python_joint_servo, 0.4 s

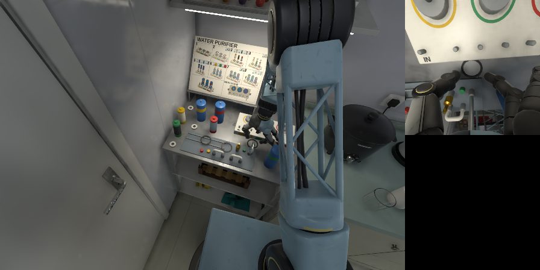R joints -25 41 -19 115 28 28 87, 639 94 856, 0 0 -100, -20 -98 0, 52, tips 0 -39 176, 30 125 157, 0 37 178, -30 125 157. Torso joints 532. Base. Camera 11 222 1674, 57 15 -81, 25 -97 0
arm.servo_j([-0.433, 0.716, -0.338, 2.012, 0.482, 0.494, 1.519])
arm.gripper.move(0.052)
arm.move_thumb(0.000, -0.039, 0.176)
arm.move_index(0.030, 0.125, 0.157)
arm.move_middle(0.000, 0.037, 0.178)
arm.move_ring(-0.030, 0.125, 0.157)
torso.move(0.532)
base.move(0.000, 0.000, 0.000)

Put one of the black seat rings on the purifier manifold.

arm.servo_j([-0.425, 0.732, -0.327, 2.009, 0.488, 0.480, 1.508])
